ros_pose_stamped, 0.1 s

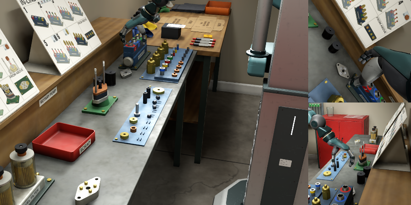R 58 724 972, 16 3 -99, -21 98 0, 68, tips 15 5 124, 21 88 125, 4 88 125. Base. Camera -1581 204 1472, 88 22 -42, 26 -97 3
pose: {position: {x: 0.0578, y: 0.7237, z: 0.9716}, orientation: {x: -0.105, y: 0.991, z: 0.008, w: 0.082}}
gripper: {position: 0.0681}
thumb: {thumb_x: 0.0154, thumb_y: 0.0051, thumb_z: 0.1244}
index: {index_x: 0.0208, index_y: 0.0879, index_z: 0.1253}
middle: {middle_x: 0.0041, middle_y: 0.0884, middle_z: 0.1252}
base: {forward: 0.0000, left: 0.0000, turn_left: 0.000}

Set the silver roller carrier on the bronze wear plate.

pose: {position: {x: 0.0579, y: 0.7236, z: 0.9717}, orientation: {x: -0.105, y: 0.991, z: 0.008, w: 0.083}}
gripper: {position: 0.0683}
thumb: {thumb_x: 0.0155, thumb_y: 0.0048, thumb_z: 0.1244}
index: {index_x: 0.0208, index_y: 0.0877, index_z: 0.1252}
middle: {middle_x: 0.0041, middle_y: 0.0882, middle_z: 0.1252}
base: {forward: 0.0159, left: 0.0001, turn_left: 0.005}
